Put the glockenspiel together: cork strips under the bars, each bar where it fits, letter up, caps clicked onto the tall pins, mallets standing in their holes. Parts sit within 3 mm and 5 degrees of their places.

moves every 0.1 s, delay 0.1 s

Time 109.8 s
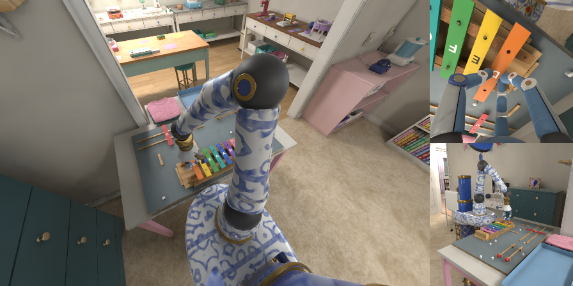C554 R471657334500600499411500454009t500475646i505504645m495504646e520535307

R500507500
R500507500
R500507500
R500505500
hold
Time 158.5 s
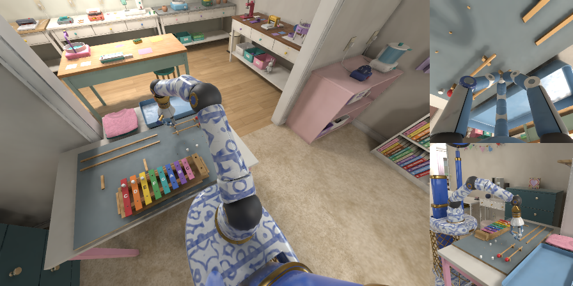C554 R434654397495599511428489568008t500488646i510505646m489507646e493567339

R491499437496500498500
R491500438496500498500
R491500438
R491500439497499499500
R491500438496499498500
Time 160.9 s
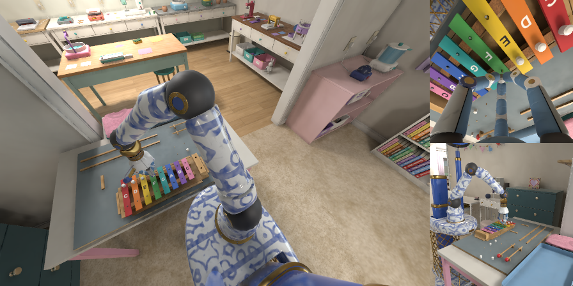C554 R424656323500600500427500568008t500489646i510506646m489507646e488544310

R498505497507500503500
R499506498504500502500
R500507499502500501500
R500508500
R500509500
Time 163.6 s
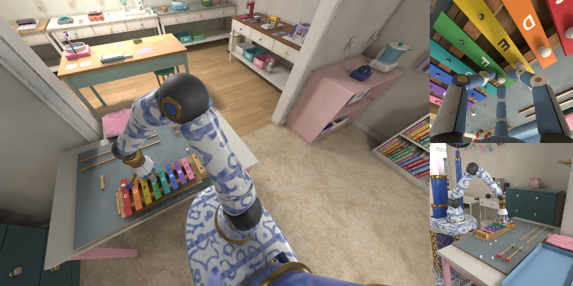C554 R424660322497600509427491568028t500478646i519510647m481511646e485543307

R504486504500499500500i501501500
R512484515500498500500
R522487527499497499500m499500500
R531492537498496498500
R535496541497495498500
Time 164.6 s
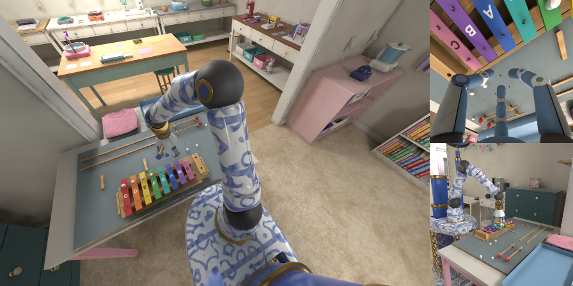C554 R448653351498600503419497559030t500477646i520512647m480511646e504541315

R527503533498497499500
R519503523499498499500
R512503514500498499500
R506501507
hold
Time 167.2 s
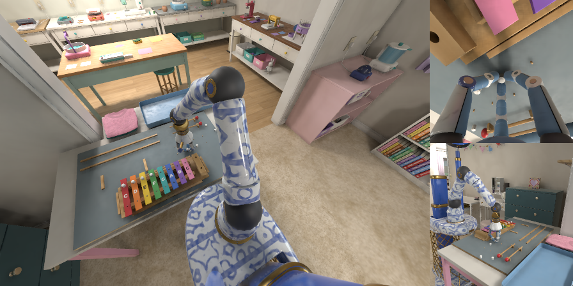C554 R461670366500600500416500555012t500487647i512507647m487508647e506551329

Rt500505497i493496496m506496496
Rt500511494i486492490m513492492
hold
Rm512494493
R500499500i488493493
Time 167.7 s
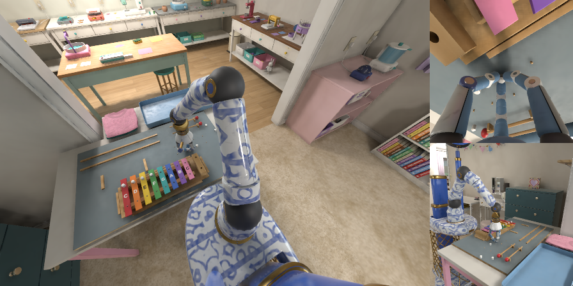C554 R461670366500600500416500555009t500488646i510506646m488506646e506551329

R500493500
R500485500
R499478498
R497474495
R489472485
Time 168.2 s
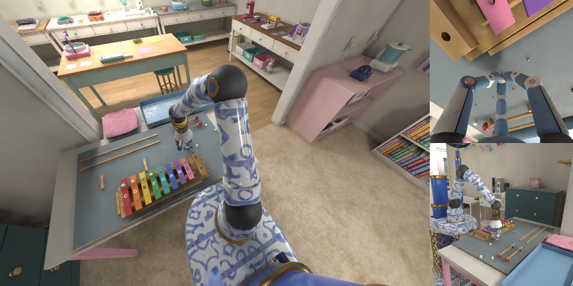C554 R461663366500600500416500555009t500488646i510506646m488507646e508547325

R480474473t500511494i486491491m514492492
R472483461t500512493i484490490m516491490
R467492455t500514492i482489488m517490489
R465497452t500511494i485491490m515492491e484496488
R466500452499499500500t500509496i487493493m512493493
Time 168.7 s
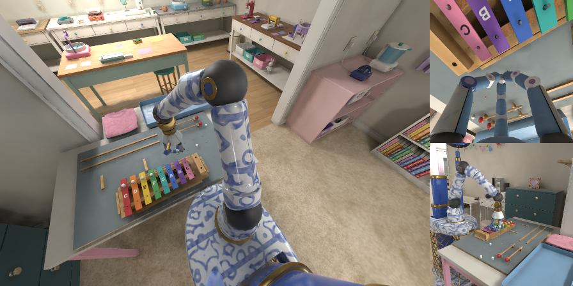C554 R448654348500600501416500555008t500489646i510506646m488507646e502541315

R470502457
R473503463
R480502473m512494493
R487502482
R494501492
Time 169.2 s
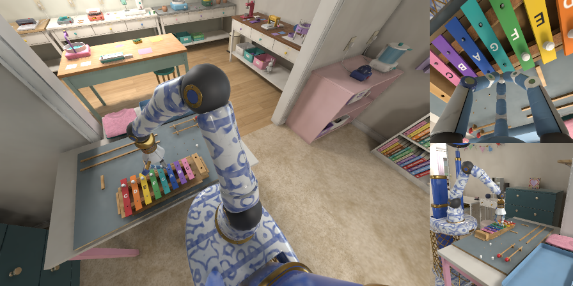C554 R435655330501600500416500554009t500488646i510506646m488506646e495541311

hold
hold
R501504497
R501508495
R501509496
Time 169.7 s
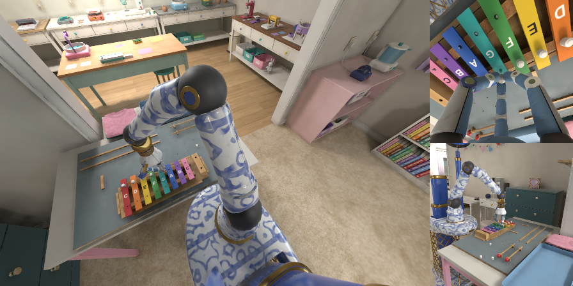C554 R433657327500600500416500554009t500488646i510506646m488507646e493542311

R501509499
R501509500
R500509500
R500506500
Rt500510494i486491491m514493492
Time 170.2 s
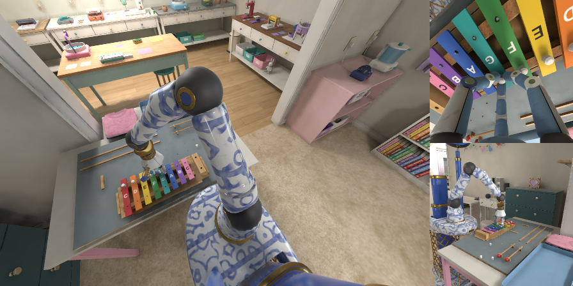C554 R433660326500600500416500554009t500489646i510506646m488507646e492543312

Rt500512494i484490490m516491491
Rt500513493i482489488m517490490
R500503500
R500499500
R500496500
hold
R500497500t500512494i484491490m516492491
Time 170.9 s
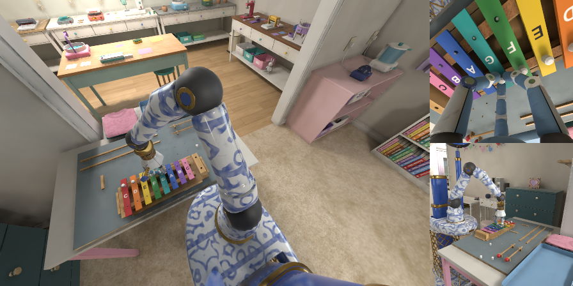C554 R433660326500600500416500554008t500489646i510505646m488507646e492543312

Rt500513493i482490488m518491489
hold
Rt500510495i486492492m513493493
R500499500t500503499i495497498m505497498
R500500500t500499500i501500500m499500500
Rt500499500i501501500m499501500
Rt500498499i501501499m498501499
Rt500498499i502501499
Rt500494500i505503500m495503500
Rt500492501i507504501m493504501
R501499500t500493501m495503501
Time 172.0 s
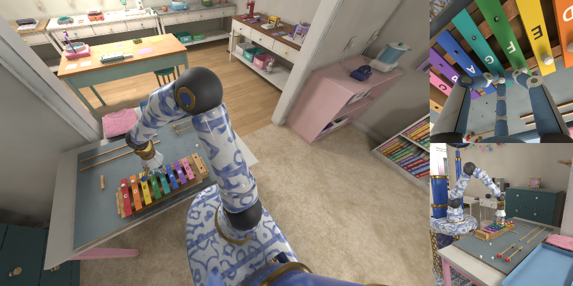C554 R433660326500600500416500554016t500484646i514507646m485508646e492543312

hold
R500498500i502501500
R501492501t500499500
R505486505
R515484517
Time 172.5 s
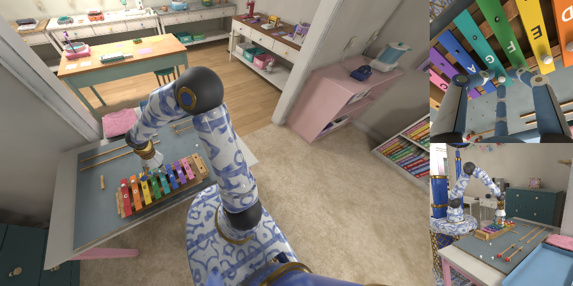C554 R434658327500600500416500554029t500477647i520511647m481511646e494541311

R525487529
R533492539
R537497543
R540499545
R541500546
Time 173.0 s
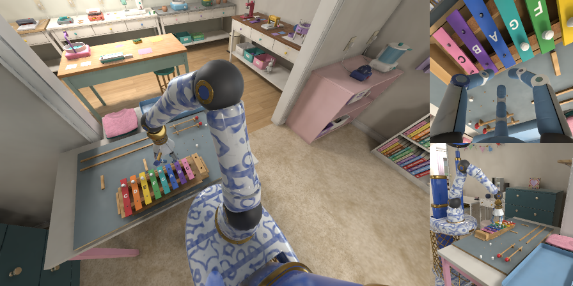C554 R449653344500600500416500554030t500477647i520511647m481511646e505540313

R540500546e522505515
R538501545
R536502541
R530503534
R521503524
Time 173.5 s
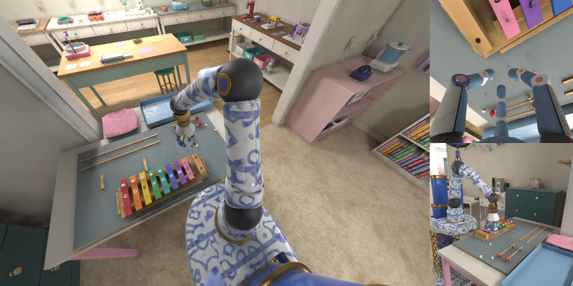C554 R467654365500600499416500554030t500477647i520511647m481511646e514542320

R514503515
R507501507
R502500502
hold
hold
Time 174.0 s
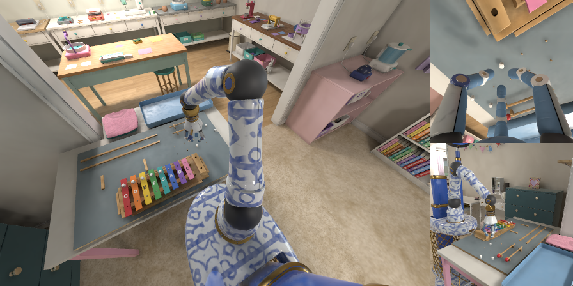C554 R474655373500600500416500554030t500477647i520511647m481511646e516544323

R500509500
R500518501
R500528501
R500532500
R500528499
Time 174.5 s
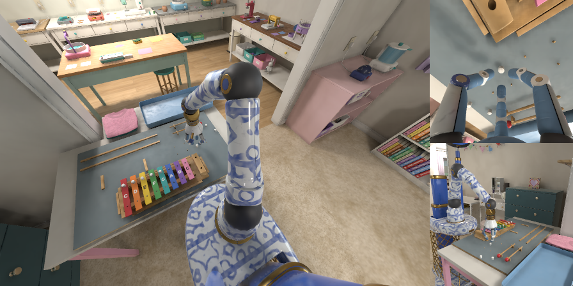C554 R474663373500600500416501554030t500477647i520511647m480511646e515547326

R500518499
R501508500
hold
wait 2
Rt500505500i495498500m504498500
hold
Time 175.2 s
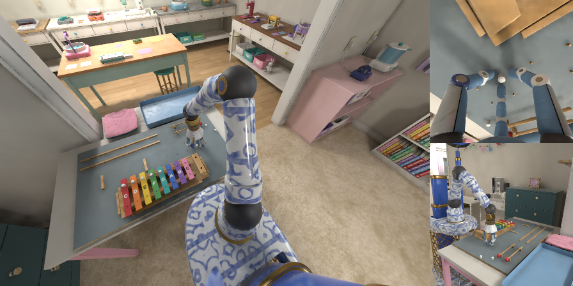C554 R474670373500600500416500554030t500477647i520511647m480511646e514551330

Rt500505500i495497500m504498500
Rt500505500i495497500m504497500
Rt500505500i495497500m504497500
Rt500505500i495497500m504497500
Rt500505500i494497500m505498500
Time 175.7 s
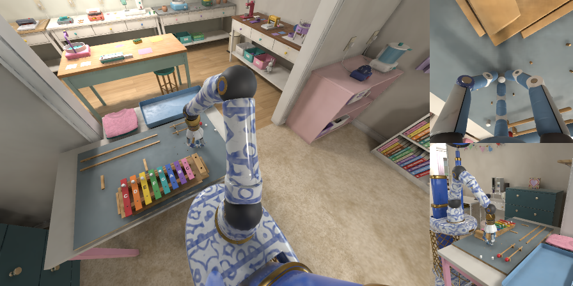C554 R474670373500600500416500554014t500486647i512507647m486507647e514551330

Rt500503500i498499499m503499500
Rt500506497i492495495m507496496
Rt500511494i485491490m514492491
Rt500515491i480489486m519489486
Ri481489487m519489487
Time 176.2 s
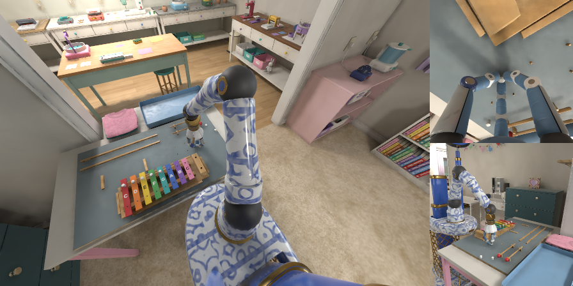C554 R474670373500600500416500554009t500488647i510506647m488507646e514551330

R500496500m518490488
R500489500
R499481499i481490488
R498474497
R491471489
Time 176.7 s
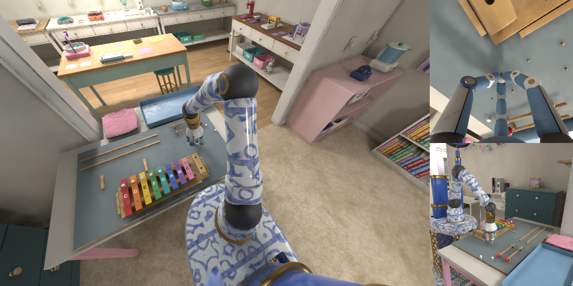C554 R474666373500600500416500554008t500489646i510505646m489507646e514549328

R481473475
R472480463500500500500
R466489455e487488480
R463496452e485492484
R463499451e482495486
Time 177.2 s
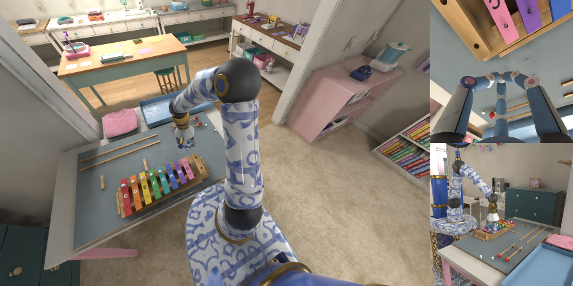C554 R461654356500600501416500554008t500489646i510506646m489507646e509540315

R464501452
R468502457
R474503467
R483503477
R490502486
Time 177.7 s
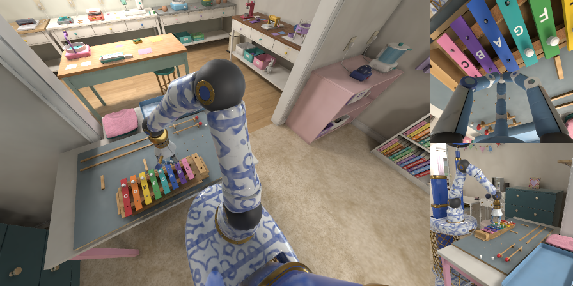C554 R445655336500600501416500554008t500489646i510506646m489507646e501539310

hold
hold
hold
hold
R500503498
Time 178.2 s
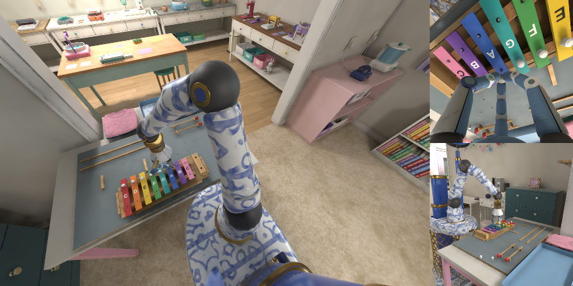C554 R443655332500600500416500554008t500489646i510506646m489507646e500539310

R500507496
R500509496
R500510498
R500510499
R500509500
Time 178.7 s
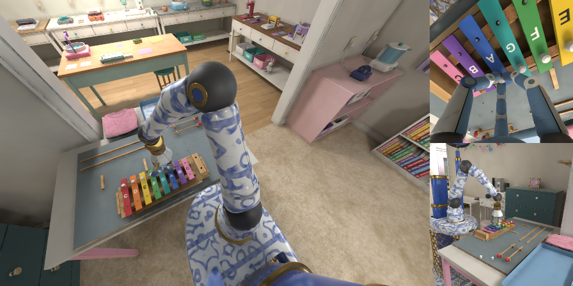C554 R443660331500600500416500554008t500489646i510506646m489507646e498541311

R500506500
hold
Rt500513493i482491489m518489489
hold
R500503500
R500500500
R500497500
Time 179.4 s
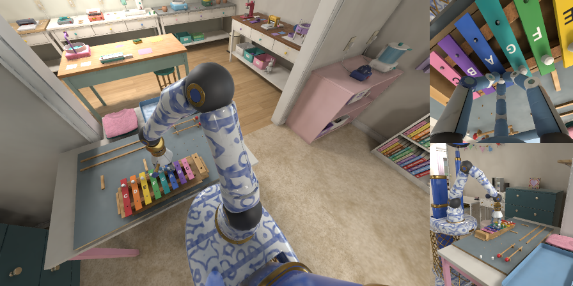C554 R442660331500600500416500554008t500489646i510506646m488506646e497541312

R500497500
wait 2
R500499500t500507497i491495495m510494495
R500500500t500501500i499500500m501500500
Rt500499500i501500500m499500500
Rt500499500i501501500m499501500
Rt500498499i502501499m498501499
Rt500498499i502501499m498501499
Rt500491500i508505500m493505500
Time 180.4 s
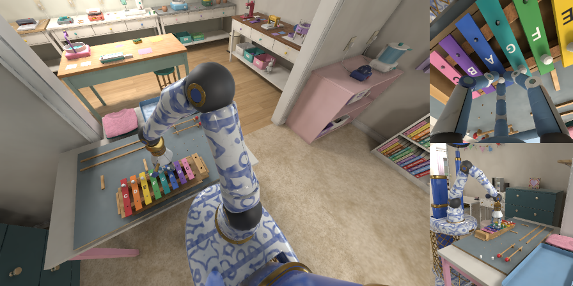C554 R443660331500600500416500554013t500486646i512507646m486508646e498540311

Rm494504500
Rm496503501
hold
R501495501
R502487503
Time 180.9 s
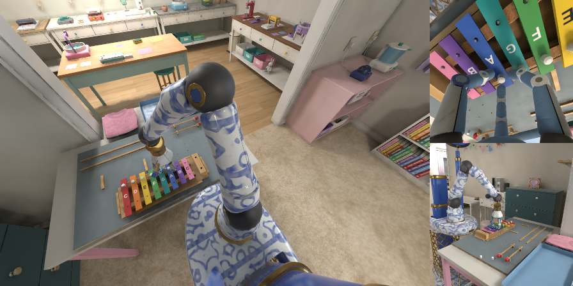C554 R443660331500600500416500554029t500477647i519511646m480512647e498540311

R507484514500499500500i501500500
R515486530500498500500
R523490545500497500500
R529495553500497500500
R530498557500497500500e519510524
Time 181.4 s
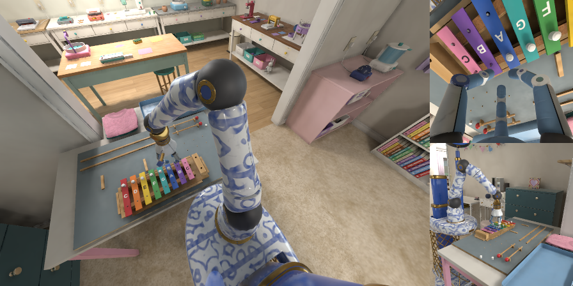C554 R450653345500600500414500551030t500477647i520511647m480512647e506540314

R530500557500497499500
R530500557500497499500
R530500558501496500500
R530500558501496500500
R530500557501497500500
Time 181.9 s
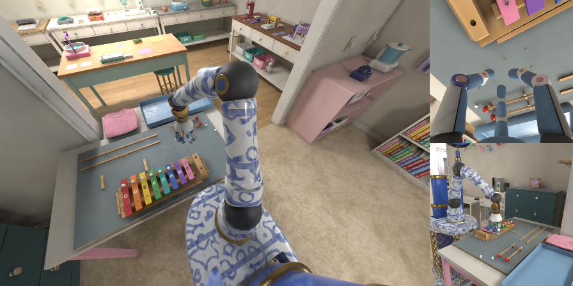C554 R465653372500600499412500547030t500477647i520511647m480512647e513546325

R530501558501497500500
R530504558501497500500
R528509554501497500500
R525515548501497500500
R519517537
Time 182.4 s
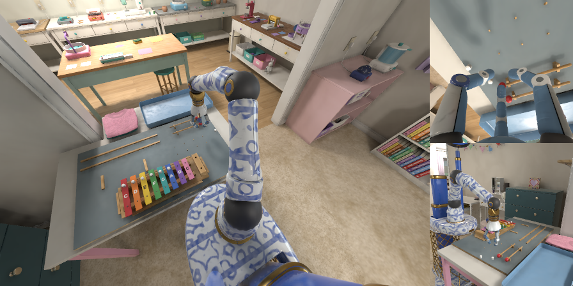C554 R482656404500600499409500541030t500477647i520511646m480512647e519563342

R512515525502498500500
R506510513
R501505505
hold
hold
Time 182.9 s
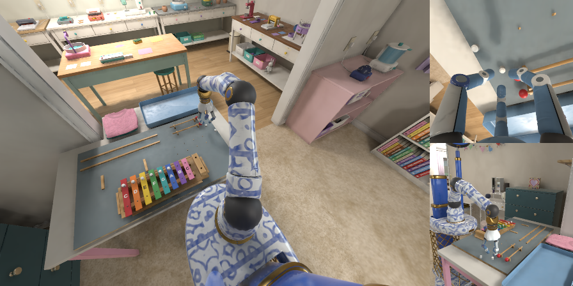C554 R487661414500600500408500539030t500477647i520511646m480512647e520569346

hold
hold
R500505500
R500511500
R500516500499501499500
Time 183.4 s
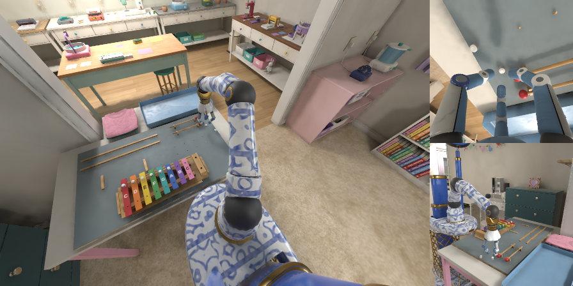C554 R487663414500600500408500539030t500477647i520511646m480512647e520569346

R499518499e501510505
R499516499500500500500
R500511500
R500506500
hold
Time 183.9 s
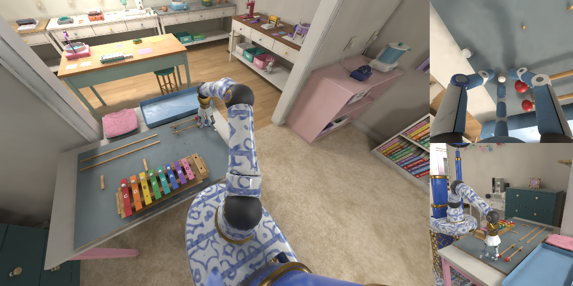C554 R486671414500600500408501539030t500477647i520511646m480512647e520574348

hold
hold
R500499500t500505500i496498500m505497500
hold
Rt500505500i496498500m505497500
Rt500505500i496498500m505497500
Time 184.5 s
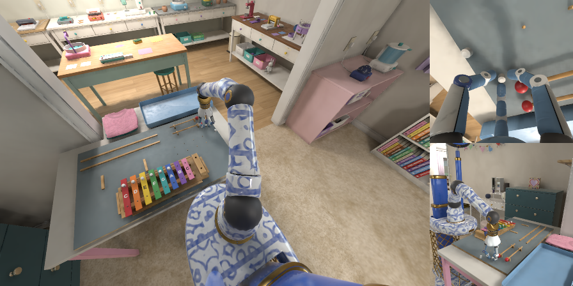C554 R486670414500600500408500539022t500481647i517510647m484509647e520574348

Rt500505500i496498500m505497500
Rt500505500i496497500m505497500
Rt500505500i496497500m506497499
Rt500505500i495497500m506497499
Rt500505497i493496496m508496495
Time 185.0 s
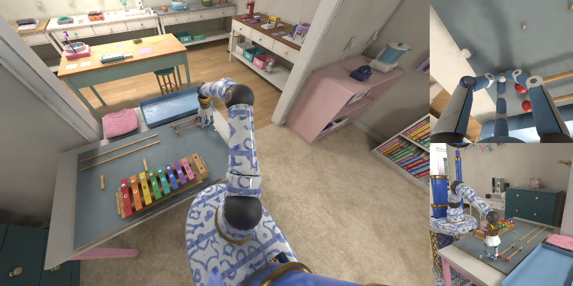C554 R486670414500600500408500539011t500488647i513507648m489506648e520574348

Rt500510494i486492491m514492491
Rt500514491i480489486m519488486
hold
R500496500i482490488m518490488
R500490500
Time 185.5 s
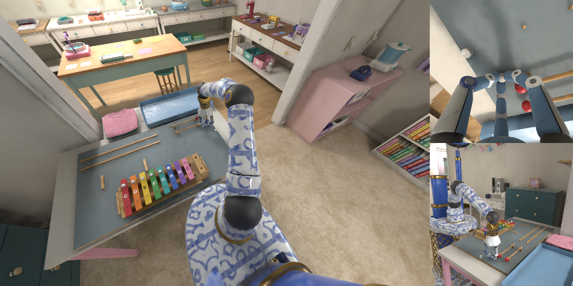C554 R486670414500600500408500539008t500488646i512507646m490505646e520574348

R500482499
R499475497
R496472489
R490472476
R484478463
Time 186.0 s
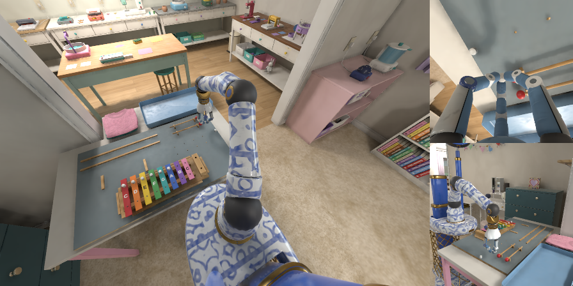C554 R484658409500600500408500539008t500489646i512507646m491505646e520564342

R479486453
R477494447
R476498444
R476500444
R476500445
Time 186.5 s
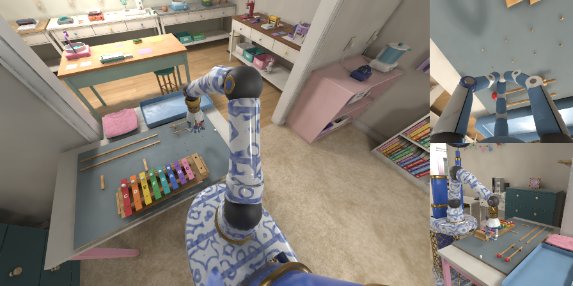C554 R472654382500600501408500539008t500489646i512507646m491505646e516549328

R476500445
R475500445e491485478
R476500446
R476500445
R477501448
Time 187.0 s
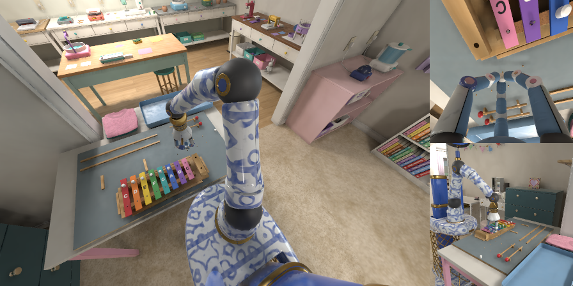C554 R461654356500600501408500539008t500489646i512507646m491505646e512542318

R480502454
R484502464
R489502475
R494502486
hold
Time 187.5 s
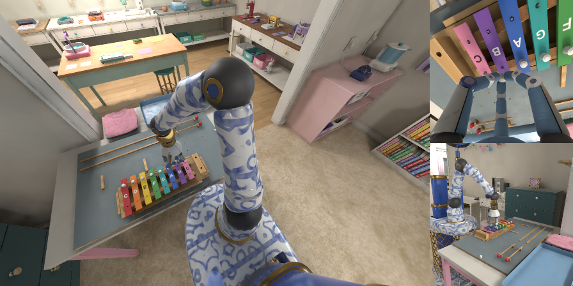C554 R452655337500600500408500539008t500489646i512507646m491505646e506538310

R499500499
hold
hold
R501504499
R502508498
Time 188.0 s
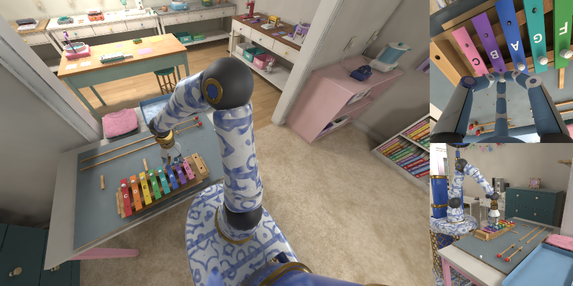C554 R452655336500600500408500539008t500489646i512507646m491505646e506538310

R501510498
R500509499
R500509500
R500509500
R500506500
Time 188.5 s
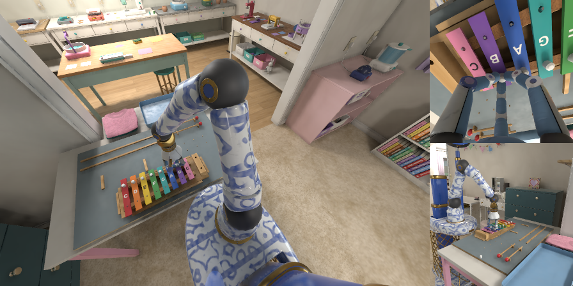C554 R452660336500600500408500539008t500489646i512506646m491505646e504539312

hold
hold
R500500500
R500497500
R500497500
hold
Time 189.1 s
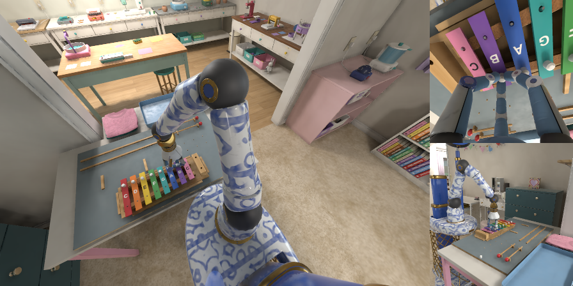C554 R453660336500600500408500539008t500488646i512506646m491505646e504539312

hold
R500499500t500507497i490495495m509495495
R500500500t500501500i499500500m501500500
Rt500499500i501500500m499500500
Rt500499500i501501500m499501500
Rt500498499i501501499m499501499
Rt500497499i502501499m498501499
Rt500491500i508505500m491505500
Ri507504500
Ri504503501
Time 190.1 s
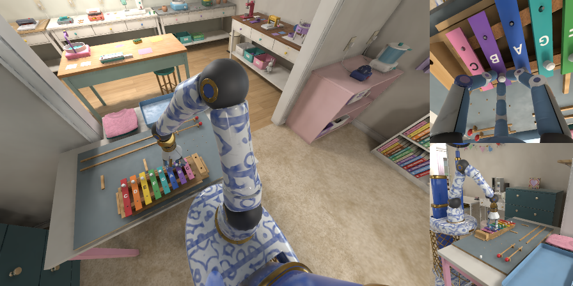C554 R453660336500600500408500539026t500479646i519511646m483510646e504539312

R500498500
R501492501m499501500
R504486505
R512484517
R521486530
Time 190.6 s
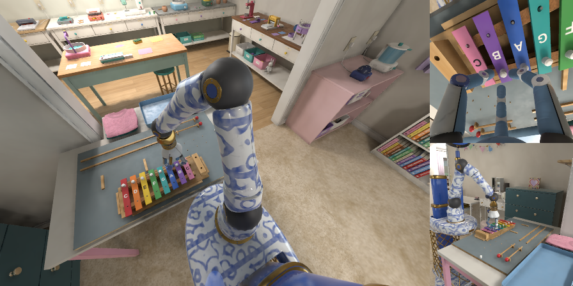C554 R455655339500600500408500539030t500477646i520512647m480511647e507538310

R529492540
R533496545
R535499548e520508518
R534500548
R534500548
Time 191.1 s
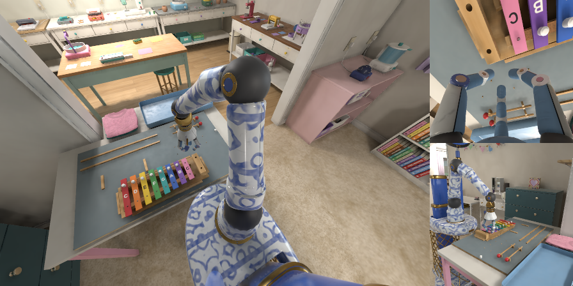C554 R470653360500600499408500539030t500477646i520512647m480512647e515539315

R534500548
R535500549
R535501548
R534504548
R534508547
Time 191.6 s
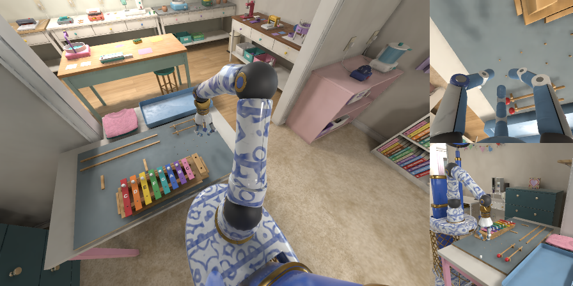C554 R490654388500600499408500539030t500477646i520512647m480512647e525549328

R529513541
R524516533
R516515523
R509511514
R503506506
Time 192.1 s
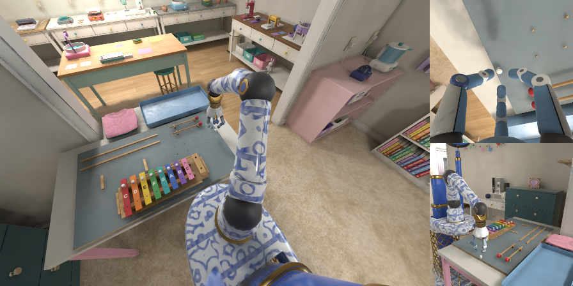C554 R501660402500600499408501539030t500477646i520512647m480512647e529558337

hold
hold
hold
R500505499
R501511499
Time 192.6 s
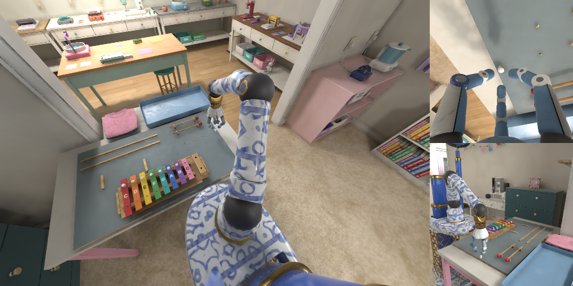C554 R501661403500600500408500539030t500477646i520512647m480512647e529559338

R501516500501500500500e504508505
R500518500e504509506
R500515500e502507505
R500511500e500505504
R500506500e500502502
